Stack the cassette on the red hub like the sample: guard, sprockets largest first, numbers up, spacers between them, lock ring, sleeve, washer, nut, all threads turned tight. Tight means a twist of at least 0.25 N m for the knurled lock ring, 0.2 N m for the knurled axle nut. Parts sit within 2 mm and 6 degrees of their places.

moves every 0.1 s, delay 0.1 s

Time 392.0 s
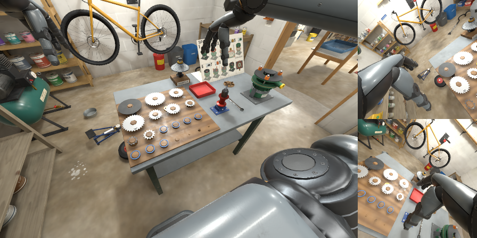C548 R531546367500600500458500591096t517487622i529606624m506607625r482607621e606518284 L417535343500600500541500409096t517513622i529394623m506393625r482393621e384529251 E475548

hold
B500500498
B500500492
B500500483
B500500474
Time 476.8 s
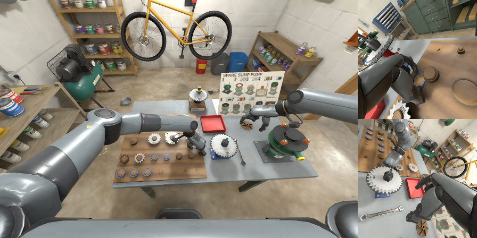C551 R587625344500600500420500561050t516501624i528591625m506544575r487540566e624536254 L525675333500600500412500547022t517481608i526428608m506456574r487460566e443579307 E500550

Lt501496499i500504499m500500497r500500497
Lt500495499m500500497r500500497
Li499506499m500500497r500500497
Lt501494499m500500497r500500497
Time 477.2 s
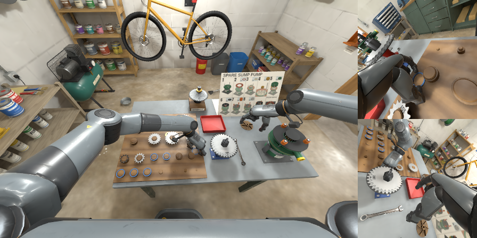C551 R588625344500600500420500561050t516501624i528591625m506544575r487540566e624536254 L525675333500600500412500547022t517480608i526428609m506456570r487460562e443579307 E500550

hold
Li499506498m500500497r500500497
L500498500
L501495501
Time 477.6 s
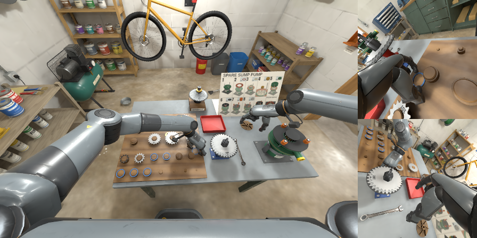C551 R587625344500600500420500561050t516501624i528591625m506544575r487540566e624536254 L525675332500600500412500547022t517480608i526428609m506456567r487460559e442578307 E500550

L501492501m500500497r500499499
L500489501
L498483501
L497478500t501493498m500499499r500499499
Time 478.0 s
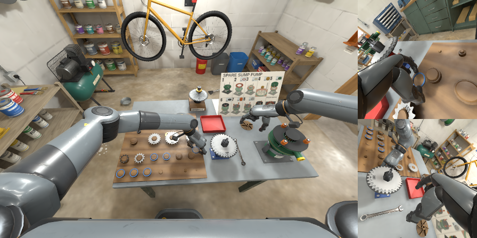C551 R587625344500600500420500561050t516501624i528591625m506544575r487540566e624536254 L525670333500600500412500547022t517480608i526428609m506456564r487459558e440575308 E500550

L496478499500497500500e487482505
L497478500500493499500e485478505
L498477500500488498500
L498476500500485498500
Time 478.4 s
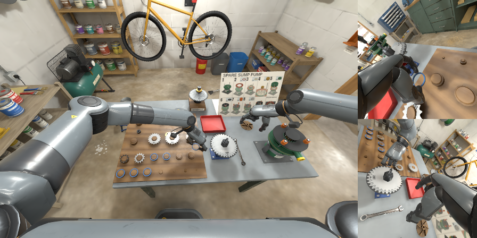C551 R587625344500600500420500561050t516501624i528591625m506544575r487540566e624536254 L524660333501600501407501538022t517480608i526428609m506455564r487458557e434566311 E500550

L499475500500483498500
L499475499500482498500
L501475499500482498500e499455504
L502477499500483498500e504456502
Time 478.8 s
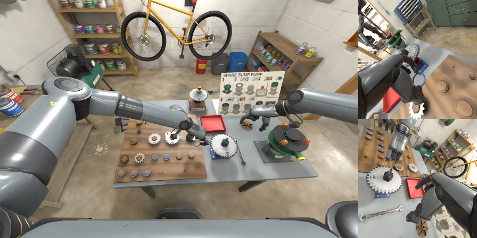C551 R588624344500600500420500561050t516501624i528591625m506544575r487540566e624536254 L524649333504600502401503512022t517480608i526428609m506455564r487458557e430550312 E500550

L504480498500485498500e491484498
L506483497500486497500e477515495
L508484498500485497500
L512481499500484497500
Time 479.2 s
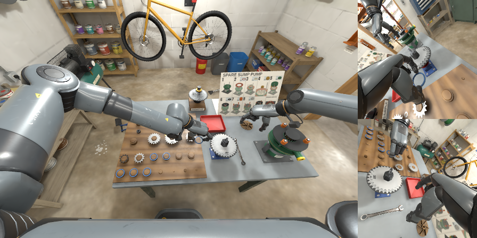C551 R587624344500600500420500561050t516501624i528591625m506544575r487540566e624536254 L526640332506600503401506490022t517480608i526428609m506455564r487458557e423551310 E500550

L518481499500482498500
L523482499501482498500
L526484499501482498500
L526486499501482497500
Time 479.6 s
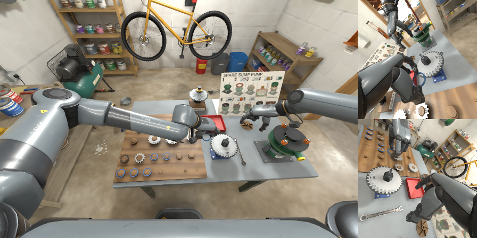C551 R587624344500600500420500561050t516501624i528591625m506544575r487540566e624536254 L536632332508600505407509464022t517480608i526428609m506455564r487458557e422564309 E500550

L528490498501482497500
L535493497501482497500e534523501
L539497496501483498500e541519501
L535502496501485498500
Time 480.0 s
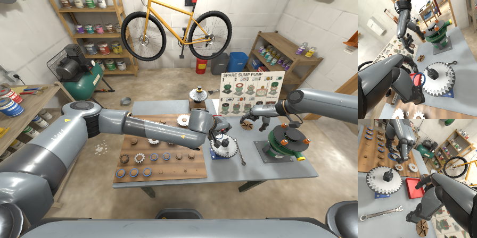C551 R588624344500600500420500561050t516501624i528591625m506544575r487540566e624536254 L550629331510599508421513441022t517480608i526428609m506455564r487458557e436574309 E500550

L526508497501489498500
L515515499500495499500
L506519499
L501520500t503494498r500499500
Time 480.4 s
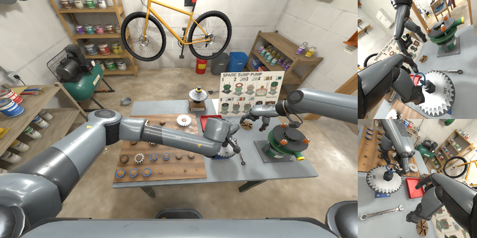C551 R587625344500600500420500561050t516501624i528591625m506544575r487540566e623536254 L558635330510599509427514433022t517480608i526428609m506455564r487458557e444580307 E500550

L500518499
L500510499
hold
hold
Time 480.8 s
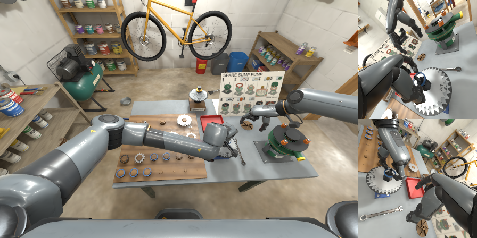C551 R587625344500600500420500561050t516501624i528591625m506544575r487540566e624536254 L558639330510599509427514433022t518480608i526428609m506455564r486457557e445583305 E500550

hold
L498502500500499500500
L497505499500499501500
L498505499
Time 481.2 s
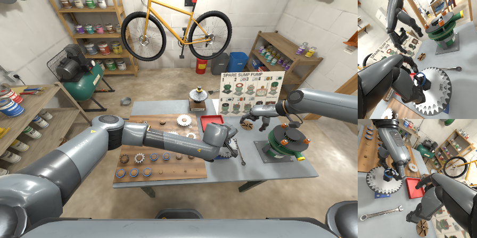C551 R588625344500600500420500561050t516501624i528591625m506544575r487540566e624536254 L557640330510599509428513432022t518480608i526428609m506455564r486457557e445583305 E500550

L499504499
L500503499
L500502500
L501501501
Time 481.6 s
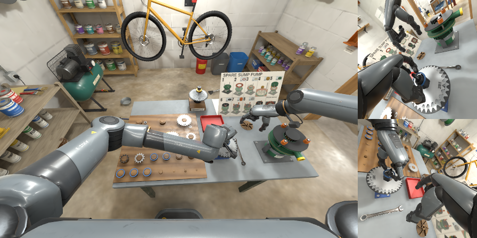C551 R587625344500600500420500561050t516501624i528591625m506544575r487540566e624536254 L557642330509599509428513432022t518480608i526428609m506455564r486457557e445584305 E500550

hold
L501501501499500501500
L501501501498500502500e505492504
L501501501497500503500e506491504
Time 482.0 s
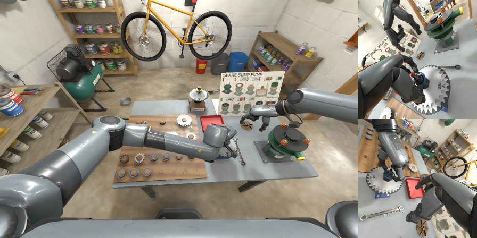C550 R588625344500600500420500561050t516501624i528591625m506544575r487540566e624536255 L558642330508599508427511432022t518480608i526428609m506455564r486457557e446583305 E500550

L501501501496500504500
L501502501496500505500
L500502501496500505500
L500503501497500504500
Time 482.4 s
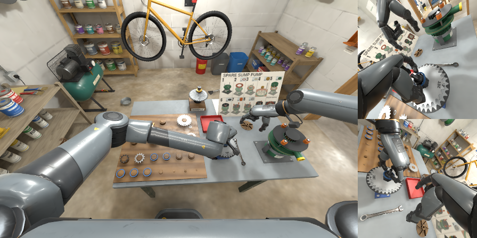C551 R588625344500600500420500561050t516501624i528591625m506544575r487540566e624536255 L558643330501600502427502432022t518480608i526428609m506455564r486457557e449580307 E500550

L500504500498500502500
hold
hold
hold
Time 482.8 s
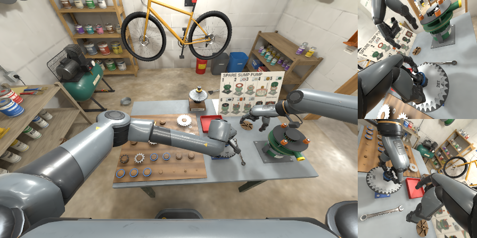C551 R587625344500600500420500561050t516501624i528591625m506544575r487540566e624536254 L558644330499600500427499432022t518480608i526428609m506455564r486457557e450580306 E500550

L500494500
L500489500
L500487500
L500487500t500494498
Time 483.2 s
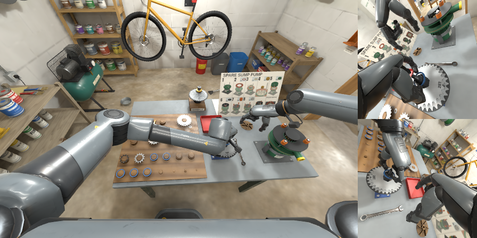C551 R587625344500600500420500561050t516501624i528591625m506544575r487540566e624536254 L558641330500600500427500432022t518480608i526428609m506455564r486457557e450578307 E500550

L499492500
hold
hold
hold
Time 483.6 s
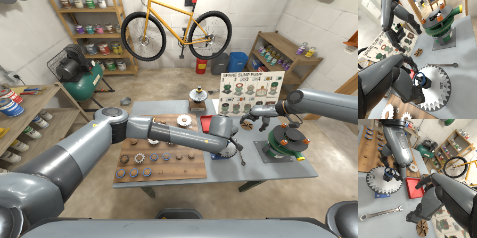C551 R587625344500600500420500561050t516501624i528591625m506544575r487540566e624536254 L557639330499600500427500432022t517480608i526428609m506455564r486457557e449577308 E500550

L500502498507500499500
L500504497513499497500
L499505496515499496500
L498505496515499497500e497510496
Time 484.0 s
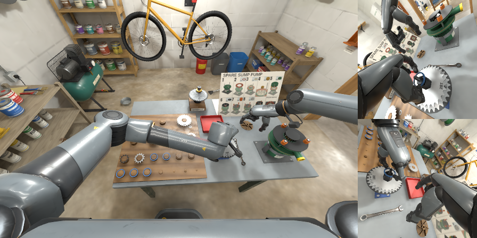C551 R587625344500600500420500561050t516501624i528591625m506544575r487540566e624536254 L557640330503599515428512432022t517480608i526428609m506455564r486457557e448581306 E500550

L499504497509500498500
L501503499
L500503501
L500502500500500500500
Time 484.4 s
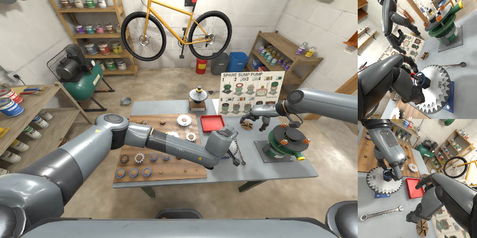C551 R587624344500600500420500561050t516501624i528591625m506544575r487540566e624536254 L557641329505597523428519433022t517480608i526428609m506455564r486457557e448582305 E500550

L501501501
L502501501
L501500501499500501500
L501501501498500502500
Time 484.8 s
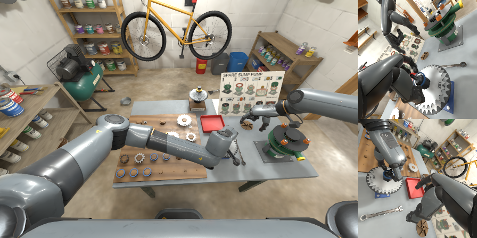C550 R588624344500600500420500561050t516501624i528591625m506544575r487540566e624536254 L558642330504597522428518433022t517480608i526428609m506455564r486457557e449582305 E500550

L501502501497500504500
L501502501496500505500
L501502501495500505500
L501503500495500505500
